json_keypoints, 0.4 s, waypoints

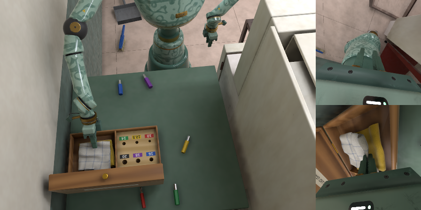R 517 -572 911, 49 -14 -86, -82 26 -51, 3. L 39 256 701, 0 0 -100, 99 -16 0, 24. Base. Camera 1073 -476 2086, -47 17 -87, 38 93 -2
{"right": {"points": [458.2, -555.3, 1013.9, 526.8, -575.0, 916.7, 507.8, -569.1, 904.9]}, "left": {"points": [39.8, 255.6, 821.3, 61.1, 252.6, 701.3, 17.7, 259.6, 701.4]}, "base": [0.0, 0.0, 0.000]}

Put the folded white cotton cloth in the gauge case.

{"right": {"points": [458.4, -554.6, 1014.2, 525.1, -574.0, 915.8, 508.7, -568.9, 905.7]}, "left": {"points": [39.7, 255.9, 821.3, 61.1, 252.9, 701.2, 17.7, 259.9, 701.4]}, "base": [0.1, 0.1, 0.001]}
